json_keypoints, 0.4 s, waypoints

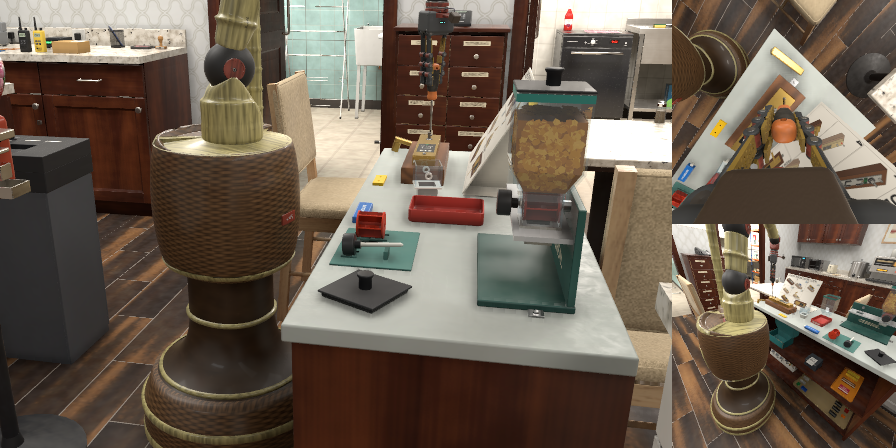R 416 437 1000, -1 0 -100, 50 87 0, 31. Base. Camera 1109 -1416 1241, -45 83 -33, 88 48 0
{"arm": {"points": [417.2, 436.4, 1119.7, 402.8, 414.9, 999.8, 428.2, 458.7, 999.6]}, "base": [0.0, 0.0, 0.000]}

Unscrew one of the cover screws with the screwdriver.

{"arm": {"points": [414.5, 434.7, 1115.9, 416.2, 424.9, 995.9, 412.7, 444.8, 995.9]}}
